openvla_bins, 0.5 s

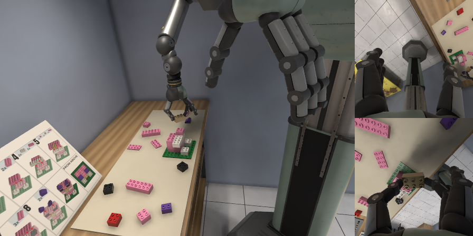R 6 -11 923, 11 88 47, 89 -30 35, 43, tips 0 -32 145, 23 80 144, 0 29 146, -23 78 145. L 102 -42 275, 12 88 46, -60 -31 73, 126, tips 0 76 145, 23 -74 147, 0 -74 147, -23 -74 147. Base. Camera 555, -11 -88 -46

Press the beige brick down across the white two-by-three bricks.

126 134 91 136 193 163 57 128 128 128 128 127 128 128 128 128 128 128 128 128 128 128 128 128 128 255 128 128 128 128 128 128 128 128 128 128 128 128 128 128 128
